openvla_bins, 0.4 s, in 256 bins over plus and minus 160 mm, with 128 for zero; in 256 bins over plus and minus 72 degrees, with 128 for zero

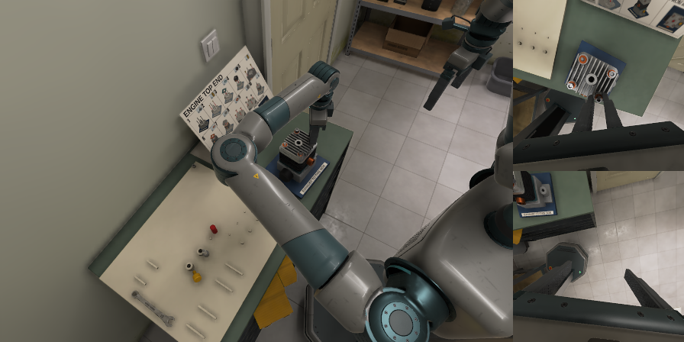R 567 -233 870, 7 52 85, 78 -56 28, 128. L 194 -115 986, 6 52 85, 8 -86 51, 21. Base. Camera 988, -6 -51 -86

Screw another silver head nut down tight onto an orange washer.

128 128 128 128 128 128 255 129 128 128 130 145 157 0 128 128 128
